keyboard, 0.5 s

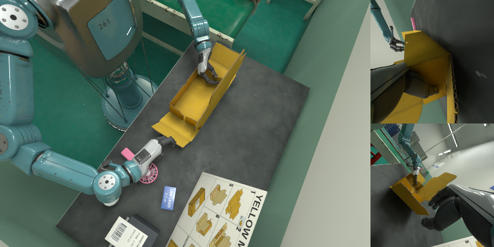R -42 654 132, 50 84 23, 53 -50 69, 35, tips 15 22 124, 21 72 125, 4 73 125. L 166 742 463, 73 53 -43, 50 1 86, 0, tips 14 -42 124, 21 -53 125, 9 -54 126. Base. Camera 1581, 4 94 33, 100 -4 0

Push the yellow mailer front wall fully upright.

R> f29
